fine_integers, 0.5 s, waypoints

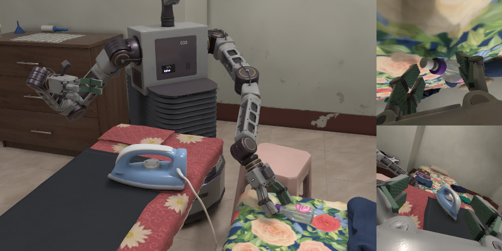R 411 -475 418, 79 61 -7, 62 -78 12, 112. L 837 26 39, 72 16 -68, -22 98 0, 73. Camera 1624 -718 781, -82 42 -39, 46 89 -2
41054,-47507,41838,-19079,-7907,-18539,11191,83726,2646,3946,-2539,23033,1149,7329

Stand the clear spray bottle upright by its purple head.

41054,-47499,41838,-19068,-7918,-18550,11200,83871,2631,3558,-2526,22999,1133,3326
